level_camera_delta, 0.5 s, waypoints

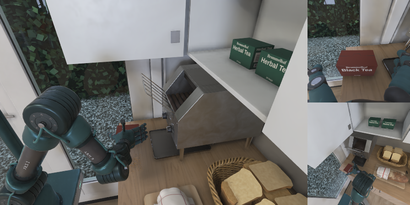R -169 612 679, -6 34 94, 100 0 6, 126, tips 0 -99 129, 35 94 134, 12 93 134, -12 97 132, -35 97 132. Camera 1606, -3 54 84, 100 5 0

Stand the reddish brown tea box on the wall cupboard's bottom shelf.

R498543529500501500500t500508506i500494504m500492505r500491506l500490506
